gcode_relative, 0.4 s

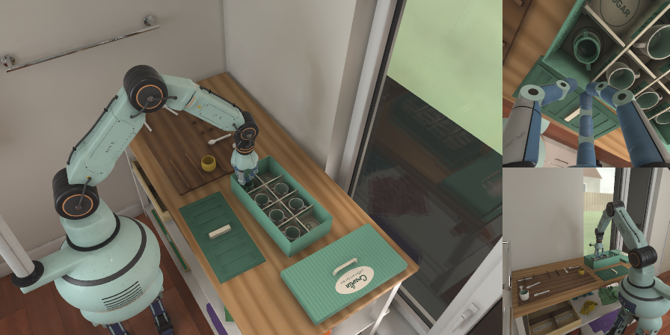R -85 -530 127, 0 3 -100, -98 -21 -1, 10, tips 0 -23 147, 7 4 147, -7 4 147. Base. Camera -956 -32 1274, 58 -35 -73, -52 -85 0

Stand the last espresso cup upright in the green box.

G91 G1 X107.3 Y25.4 Z-3.5 A-1.6 B-2.3 C25.2 S9.7
